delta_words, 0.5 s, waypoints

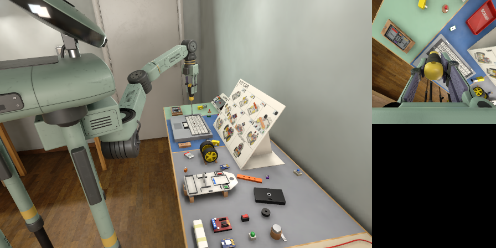R 11 366 1204, 0 100 -1, 80 0 -60, 31. Base. Camera 555, -2 44 90, 100 5 0

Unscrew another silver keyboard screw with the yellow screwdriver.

R left 2 near 2 ccw 67 close 9 B499500500
